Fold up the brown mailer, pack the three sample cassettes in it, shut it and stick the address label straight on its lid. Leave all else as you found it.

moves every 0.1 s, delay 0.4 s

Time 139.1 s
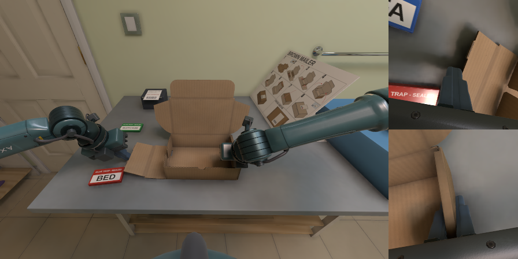C538 R533600342501580560600501498009e598519297 L444596338528590535593465516000e374547268 E500538

L509496500494507484500
L510495500493508481500
L512492501494509481500
L516487501494510481500
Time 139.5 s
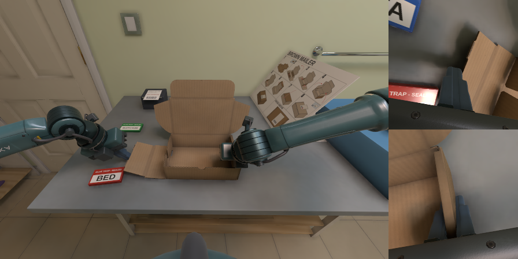C538 R533600342501580560600501498009e598519297 L445595339532589533591461514000e374547268 E500538

L518484500494510483500
L512489500497506489500
hold
hold
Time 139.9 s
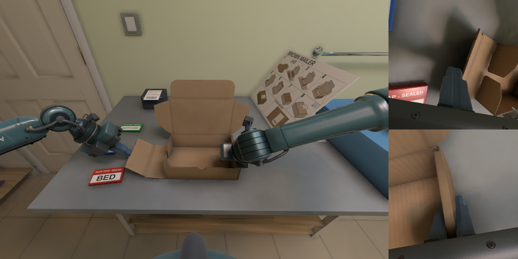C538 R533600342501580560600501497009e598519297 L449591339559578518579439508000e374549267 E500538

hold
L509496500498505494540
L518491499496510489540
L522492500496511489540e510505516
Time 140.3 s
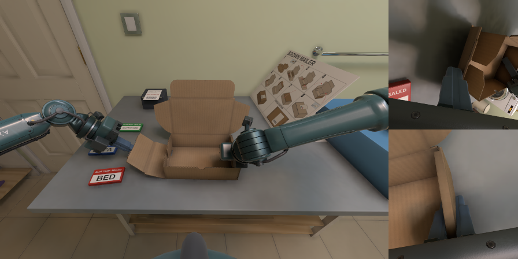C538 R533600342501580559600501497009e597519297 L452589339567573513573432505000e375550269 E500538

L522495500497508490540
L523498499499504493536
L524502499500501495500
L526502499
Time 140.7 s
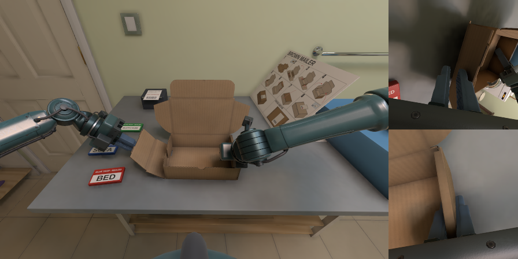C538 R533600342501580560600501497009e597519297 L458586338577564502564423500020e378552273 E500538

L527500500500500499500
L528496500500500501500
L525494500
L515495500500500501500
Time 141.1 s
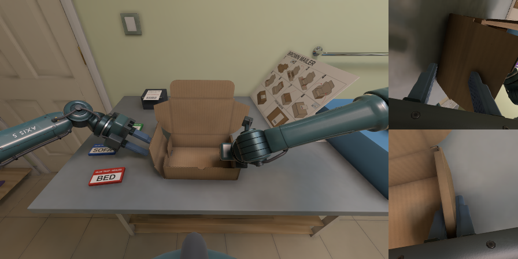C538 R533600342501580559600501497009e597519297 L469586338582558498558418499056e381555277 E500538

hold
L502500500
hold
hold
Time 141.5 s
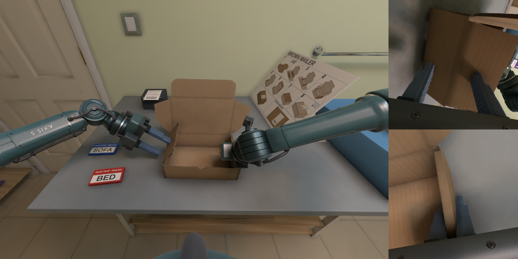C538 R533600342500580560600503497009e598520297 L478584338581559498559419499056e385555282 E500538

L504506501502500508482
L507510501504500517500
L506510501506499520500
L502508502508499520500e510479514
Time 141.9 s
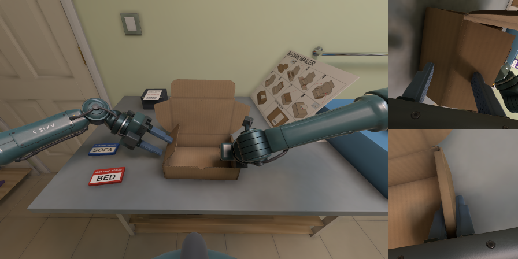C538 R533600342500580559600502497009e598519297 L478584338581559498559419499056e385555282 E500538

L500506503510498520500
L500504504512497519500
L500504505512497517500
L500504506513496516500
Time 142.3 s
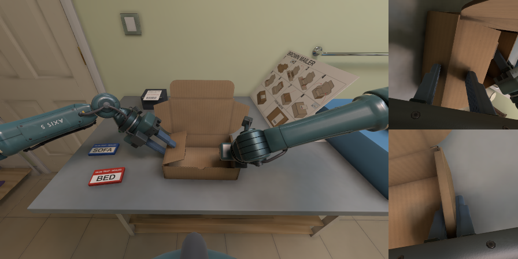C538 R533600342501580559600501497009e597519297 L481586338563578505578438493038e389547288 E500538

L500504506514495515500
L500504505514495515500
L500504505514495515500
L500504506515494514500
